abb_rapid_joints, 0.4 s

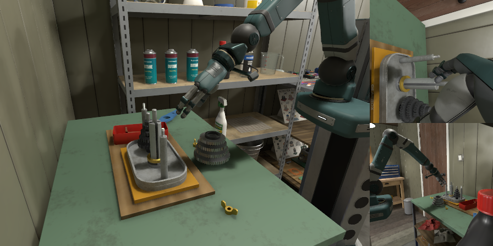R joints -19 19 111 2 -44, 627 177 978, 43 -30 -85, 61 79 3, 87, tips 15 -4 124, 24 98 125, 7 98 126. Torso joints 566. Camera 716 764 1176, -11 -92 -38, -99 12 1
MoveAbsJ [-18.6,18.8,110.9,1.8,-44.4], vmax, fine, tool0;
g_MoveTo 86.7;
Set_thumb [15.3,-4.1,124.3];
Set_index [23.6,97.5,125.4];
Set_middle [6.7,97.7,125.6];
Set_torso [565.5];

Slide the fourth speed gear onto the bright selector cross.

MoveAbsJ [-18.4,13.8,125.2,-5.9,-43.8], vmax, fine, tool0;
g_MoveTo 86.9;
Set_thumb [15.4,-4.8,124.6];
Set_index [23.6,97.4,125.4];
Set_middle [6.6,97.5,125.6];
